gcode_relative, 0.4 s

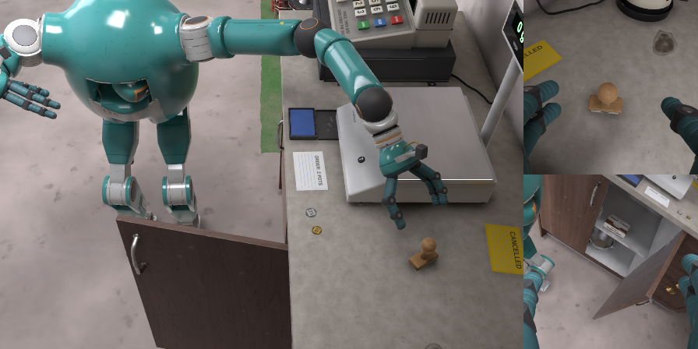R 391 -92 1095, -15 79 -59, 81 44 38, 126, tips 0 -75 146, 12 74 147, -12 74 147. L 651 716 1032, 65 41 -64, 57 -82 6, 96, tips 0 57 145, 12 -56 147, -12 -56 147. Camera 1349 385 1945, -66 1 -76, 0 100 1

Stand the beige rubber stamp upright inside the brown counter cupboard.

T2 G91 G1 X-0.4 Y0.6 Z-6.0 A5.9 B0.3 C5.9 S96.5
